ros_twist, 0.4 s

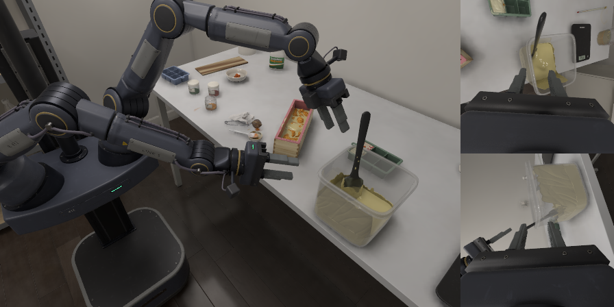R 579 410 170, 63 76 -17, -12 -12 -99, 40. L 592 551 245, 47 23 -85, 88 -23 42, 43. Camera 873 6 654, -60 45 -66, 62 78 -3

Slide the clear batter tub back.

right_twist: {linear: {x: -0.089, y: -0.161, z: 0.042}, angular: {x: 0.01, y: 0.00, z: 0.00}}
right_gripper: {position: 0.048}
left_twist: {linear: {x: 0.011, y: -0.091, z: -0.054}, angular: {x: -0.18, y: 0.10, z: 0.49}}
left_gripper: {position: 0.038}
